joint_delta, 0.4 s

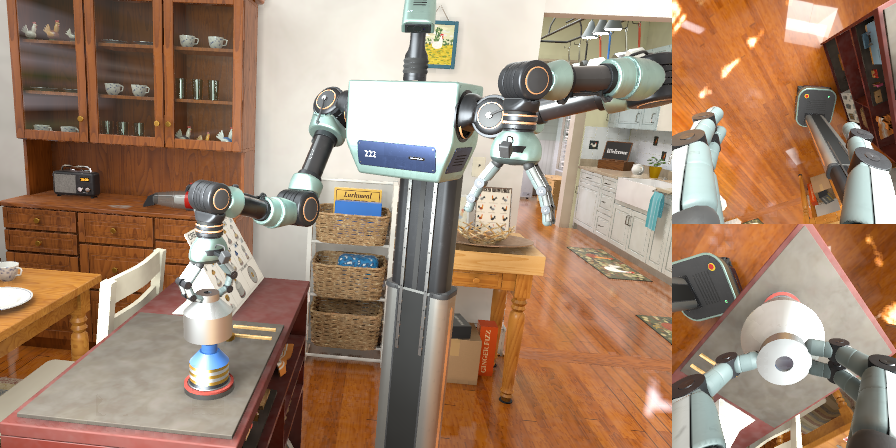R joints 29 -4 78 -4 -106 12, 569 -209 232, 1 -1 -100, 98 -19 1, 42, tips 0 -32 130, 12 27 131, -12 29 131. L joints 6 106 130 -74 85 -52, 359 374 500, 0 0 -100, 0 -100 0, 126, tips 0 75 145, 12 -74 147, -12 -74 147. Torso joints 938. Base. Camera 1339 659 667, -81 -55 -21, -57 82 5

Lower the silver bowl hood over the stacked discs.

R490495422491586506485t500514493i500490497m500488496 L501498501499502501500 B500500500
